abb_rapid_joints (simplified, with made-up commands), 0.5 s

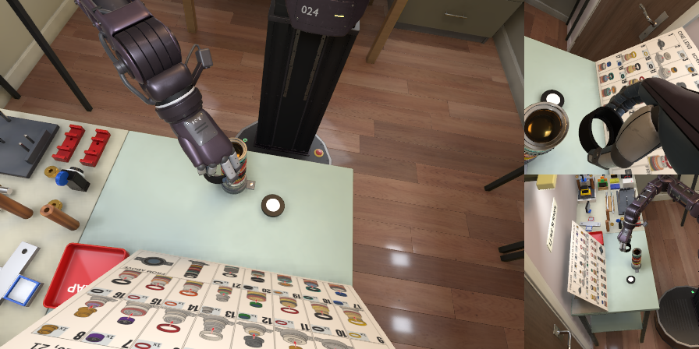R joints 106 59 -108 110 99 -46 -7, 486 -149 188, 1 0 -100, 58 82 0, 48, tips 13 8 105, 20 68 105, 5 69 105, -8 35 48, -18 34 43. Torso joints 665. Base. Camera 712 -69 621, -46 0 -89, -16 98 8
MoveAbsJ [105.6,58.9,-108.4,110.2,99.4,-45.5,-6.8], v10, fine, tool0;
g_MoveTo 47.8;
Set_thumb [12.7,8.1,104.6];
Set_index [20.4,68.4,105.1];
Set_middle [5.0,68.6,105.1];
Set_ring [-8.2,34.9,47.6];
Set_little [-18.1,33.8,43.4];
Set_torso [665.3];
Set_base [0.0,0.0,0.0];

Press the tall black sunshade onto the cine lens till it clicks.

MoveAbsJ [106.8,64.3,-109.3,125.1,89.6,-45.6,6.4], v150, fine, tool0;
g_MoveTo 33.0;
Set_thumb [13.7,27.9,102.3];
Set_index [19.7,59.7,104.1];
Set_middle [5.5,58.2,103.1];
Set_ring [-8.2,35.0,47.3];
Set_little [-17.8,33.8,43.4];
